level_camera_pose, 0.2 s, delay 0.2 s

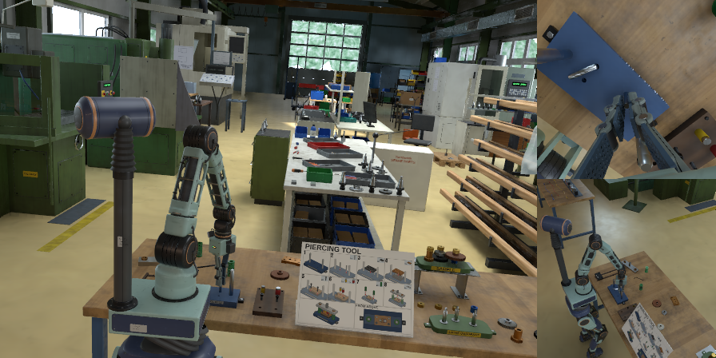R -123 833 1726, 1 100 0, 57 0 82, 9. Base. Camera 906, 2 23 97, 100 -8 0
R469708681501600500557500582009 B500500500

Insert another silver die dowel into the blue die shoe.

R469709681501600500557500582000
